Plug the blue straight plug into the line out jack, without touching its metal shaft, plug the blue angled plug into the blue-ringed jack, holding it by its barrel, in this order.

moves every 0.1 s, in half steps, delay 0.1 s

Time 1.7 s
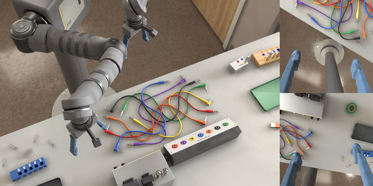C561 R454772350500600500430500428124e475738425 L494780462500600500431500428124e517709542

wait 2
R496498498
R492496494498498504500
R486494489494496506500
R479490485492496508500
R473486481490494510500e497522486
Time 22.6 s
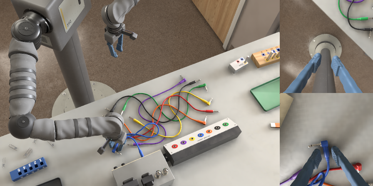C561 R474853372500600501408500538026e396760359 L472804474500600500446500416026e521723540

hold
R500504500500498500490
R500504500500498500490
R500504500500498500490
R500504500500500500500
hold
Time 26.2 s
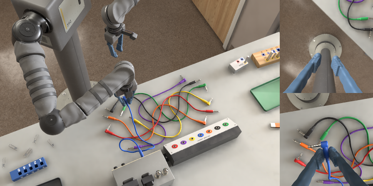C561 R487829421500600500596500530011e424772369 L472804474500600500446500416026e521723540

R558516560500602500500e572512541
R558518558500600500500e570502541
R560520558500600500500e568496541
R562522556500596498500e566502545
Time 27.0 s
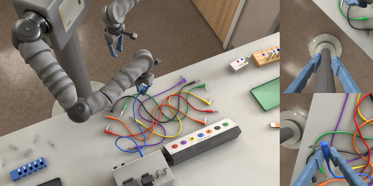C561 R506836440500600500576500435011e446776386 L472804474500600500446500416026e521723540

R563556566e555518566
R548550552e542510552
R538538539
R523524523502500498500
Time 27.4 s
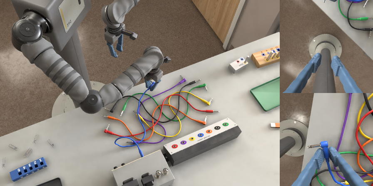C561 R516845450500600500574500433011e454779396 L472804474500600500446500416026e521723540

hold
hold
hold
hold
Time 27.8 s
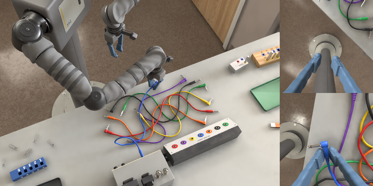C561 R518847452500600500574500432011e455780397 L472804474500600500446500416026e521723540

R508508508504502498500
R519514515506502496500
R525522521508502494500
R527524523508500492500
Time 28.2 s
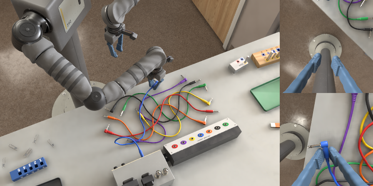C561 R520848454501600502573501432011e455781399 L472804474500600500446500416026e521723540

R523524517
R517522513502500496510
hold
hold
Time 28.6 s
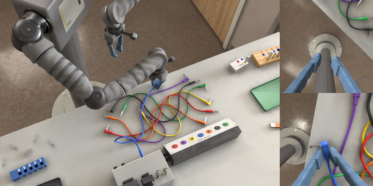C561 R523852456504600505573500432011e455784401 L472804474500600500446500416026e521723540

hold
R500502500
hold
hold
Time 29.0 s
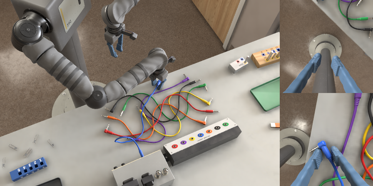C561 R523852457504600505573500432022e455784402 L472804474500600500446500416026e521723540

hold
hold
hold
R500500496500500500514
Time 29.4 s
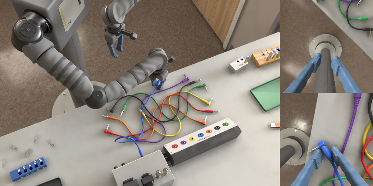C561 R523852457505600505573500432022e455784402 L472804474500600500446500416026e521723540

R500498494
R500494492500494500500
R500486492502488500500
R498474492502484500500
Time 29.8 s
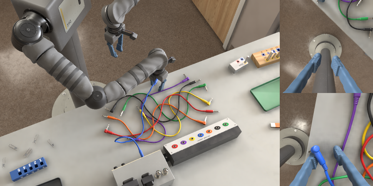C561 R523852456504600505574500433036e455784401 L472804474500600500446500416026e521723540

R496458488502480498500 L502502500500496500500
R491434484502464498500 L518510493498480500500
R489412474504444496500 L537520487498460500500
R486402461504426496500 L557530478496438500500
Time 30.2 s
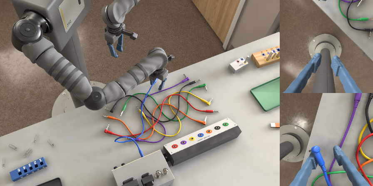C561 R522845454505600506583500444036e454778396 L474805473500600499450500413026e521725541

R484400441506416494500 L569536473494424500500
R483412421506412494500 L575540471492416500500
R484424405508410492491 L579542471492414502500
R486434396508410490500 L579542471492414502500e511558524
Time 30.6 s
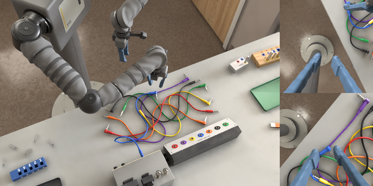C561 R520830444505599511599497486036e450766385 L484811469500600497488497401026e523731544

R486440390508410488500 L579542471492412502500
R486442388506410488500 L579542471492412502500
R486442386505410486500 L579542471492412504500
R486442388505410484500 L579544471490414506500
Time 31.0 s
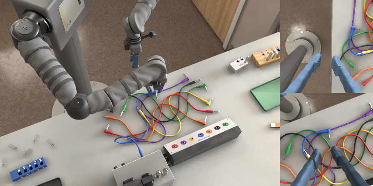C561 R518820427504598517594490534027e441757375 L497817465501600493536493407026e525741547

R486442388507410484500 L579544471490414506500
R486442388507410482500 L575548471490414506500
R488442390507412482500 L573550471490414506500
R488448398505420482500 L569556473490414508500
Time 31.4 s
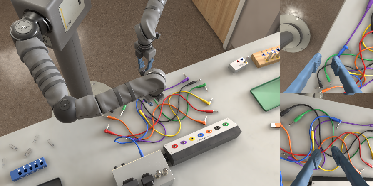C561 R516811409503597523565481573027e433749369 L509824460501599489575492434026e525750549

R488452410505428482500 L567560475490416508500
R489462426503442486500 L561564478492428508500
R494470444504456488500 L551566482494444506500
R497482464502472492500 L539560484496466502500
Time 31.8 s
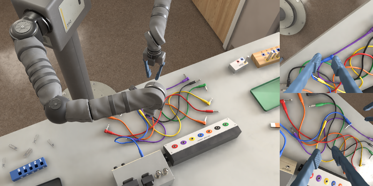C561 R514803395503596527531473591027e429744367 L519834456501599485596495473026e524759548

L530548489498482500500
R500498494 L518530493
L510516498
hold
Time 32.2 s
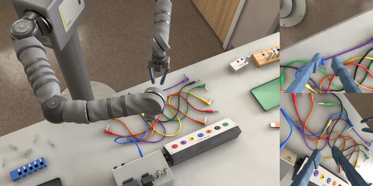C561 R514802392503596528522472593027e429744367 L524841455502599485599495484026e523763547

hold
hold
L490500492498526496500
L477502485496550492500e500502498
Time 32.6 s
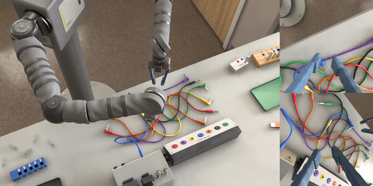C561 R514802392503596528522472593027e429744367 L524842454503599484598494482026e523763547

L469502479494570488500
L467502477491578486500
L467502477491580486500
L465502475491582484500
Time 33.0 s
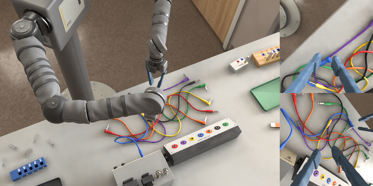C561 R514802392503596528522472593027e429744367 L519842451502598480583487446026e523763546

L465502475491580482500
L465504475491580482500
L467508475491580482500
L471514477493576482500
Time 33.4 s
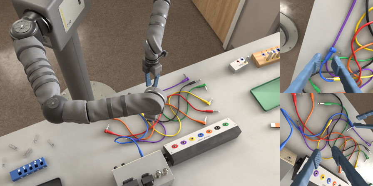C561 R514802392503596528522472593027e429744367 L514842447501597474550477416026e523761545

L479522481493558486500
L487528484496534490500
L494524490
hold
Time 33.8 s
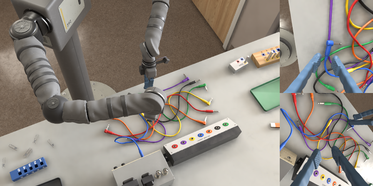C561 R514802392503596528522472593027e429744367 L511846444501596472526472407026e522762543

L498504496500502500500
hold
hold
L500500500
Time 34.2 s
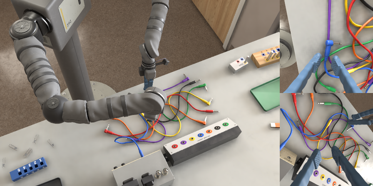C561 R514802392503596528522472593027e429744367 L511847444501596472525472407026e522762542

L500506500
L500516496500500502500
L500522494
L500524494
L502518496
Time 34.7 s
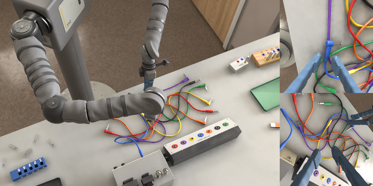C561 R514802392503596528522472593027e429744367 L511849443500596472525473407026e522764541

L502512498
hold
hold
L500500500500500500474
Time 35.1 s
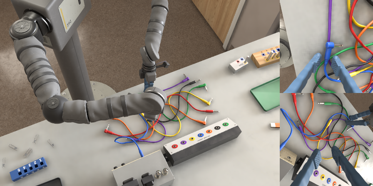C561 R514802392503596528522472593027e429744367 L511851443500596472525473407026e521765541

hold
hold
hold
hold
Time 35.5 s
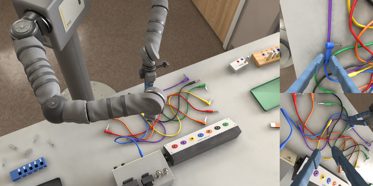C561 R514802392503596528522472593027e429744367 L511851443500596472525473407011e521765541

hold
hold
hold
hold
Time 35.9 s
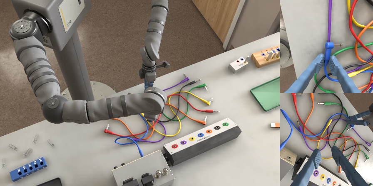C561 R514802392503596528522472593027e429744367 L511851443500596472525473407011e521765541

hold
R490504512496476488500 L500480500
R483506525491450474500 L500460498500498502500
R475508535487428465500 L500440496498488510500
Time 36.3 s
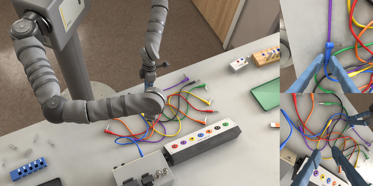C561 R514802393504596527516472595027e427744366 L511850443500596472525473407011e522764541

R471510537482420461500 L498432492499474520500
R472510539480418459500 L497436484499460534500
R472510541478418461500 L495442478500448542500
R472508541476418461500 L493450468502442548500
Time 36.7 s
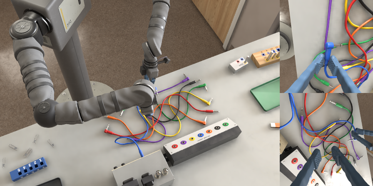C561 R509804399515597522470483594027e418745362 L511840441493595470541476412011e522762542

R472510541475418463500 L493456464502440550500
R472510541471418465500 L492462456506440552500
R472510541469420467500 L492466452508442552500
R472510541465420467500 L492472450512442554500
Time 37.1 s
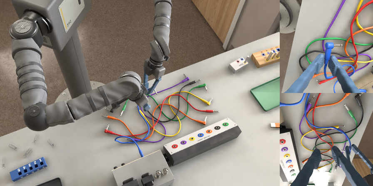C561 R505805405526595516431507572027e411746360 L510833436477592467572493431011e521764539

R472510539463420469500 L490476448514444553500
R472512539461420470500 L492478446516444553500
R474512539459422472500 L492480444520444553500
R476516541457422474500 L492482444522446553500
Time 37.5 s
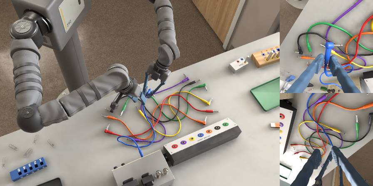C561 R500807411537592510411532532027e406746359 L508829427461585465587522456011e518768531

R480520541455424474500 L492480444526448553500
R485526537453424476500 L492482444528450555500
R493532532453428478500 L490482444530452553500
R505536524463446483500 L490484450530456549500
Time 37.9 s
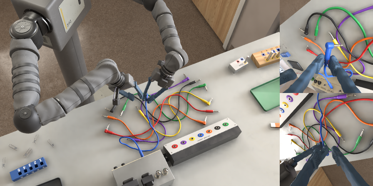C561 R497810417547588505413547484027e405747359 L507826419447577464584552487011e512768519

R513538516476466489500 L492486456526464543500
R512528506 L497490470517476529500
R508516502 L497494482511486516500
L500498494504494506500
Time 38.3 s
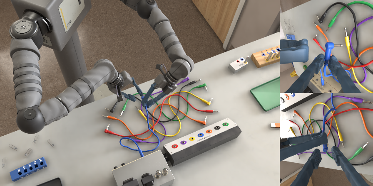C561 R499816420551586503422548461027e407749359 L506824412437568462571570509011e506768509

hold
hold
L500500500
hold
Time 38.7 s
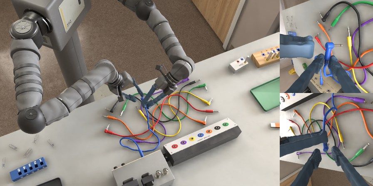C561 R499816420551586503422548460027e407749359 L506823412437568462570571511011e506768508

hold
hold
R510514500498500502500
R520528499
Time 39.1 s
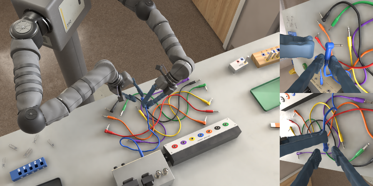C561 R499816420551586503422548460027e408749359 L506823412437568462570571511011e506768508

R528542499
R530544497498502502500
R528536491
R523526485
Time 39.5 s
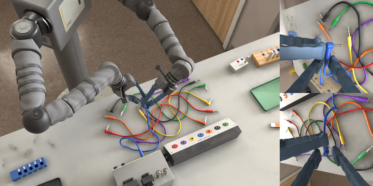C561 R503822420550586502421547460027e412752361 L506823412437568462570571511011e506767508

R515516485
hold
hold
R500500498500500500474
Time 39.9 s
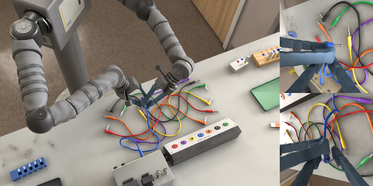C561 R505825418550587501421546460027e413752361 L506823412437568462570571511011e506767508

hold
hold
hold
hold
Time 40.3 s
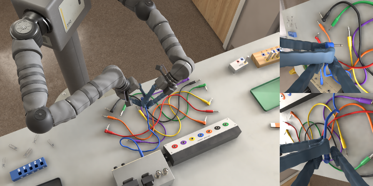C561 R505825418550587501421546460012e413752361 L506823412437568462570571512011e506767508

hold
hold
hold
L500500500500500500513
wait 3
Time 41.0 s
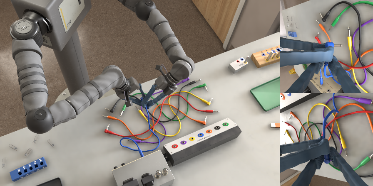C561 R505825418550587501421546460011e413752361 L506823412437568462570571512018e506767508

R502500500
hold
L498500498
L500498494
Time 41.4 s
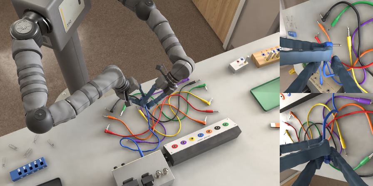C561 R505825418550587501421546460011e413752361 L506823412437568462570571512024e506767508

L506494490
L510488490
L522480495
L532468507
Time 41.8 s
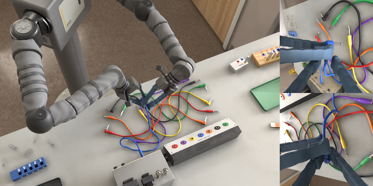C561 R505825418550587501421546460011e413752361 L507823411437568462569571512024e504766505

L547460530
L558458558
R510500496500506500500 L572464589
R530498489500520500500 L577474617
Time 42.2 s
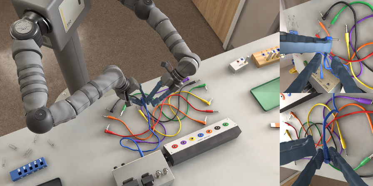C561 R505825418550587501421546460011e413752361 L515817416437568462570571512024e509762510

R553498476500540500500 L579482635
R577496467498562498500 L580486643
R590496458498580494500 L576488641e547500618
R600494454496590488500e620496557 L571490633e534498603
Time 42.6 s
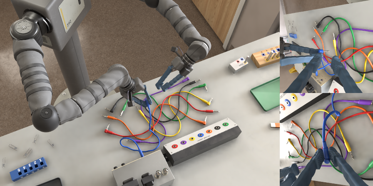C561 R514824414549587490414546479011e424753365 L527814436438568462570571512024e519762531

R602492454495594482500e625478567 L565492620500502500500
R602492454493594476500e629458579 L556492604
R602490452493594472500e628448591 L545494584
R602490452491592466500e624446603 L535496567
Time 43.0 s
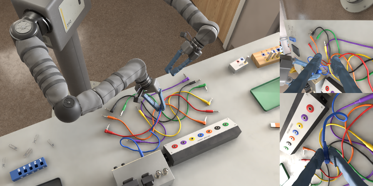C561 R530824407544582465418553522011e444749377 L537812455438568462570571511024e523761543

R604488450490590460500e621452615 L524496545
R604488450488586456500e613464630 L513498526
R604490450486574459500e599480630
R604494452489552468500e581496619
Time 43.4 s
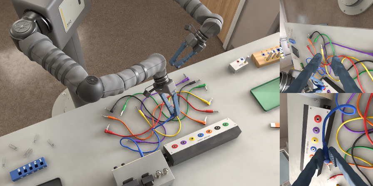C561 R546823399536572441449568553011e462743396 L541811462437568462570571511024e523760546

R598500454493530478500e558514596
R584510455
R564522459
R543530466
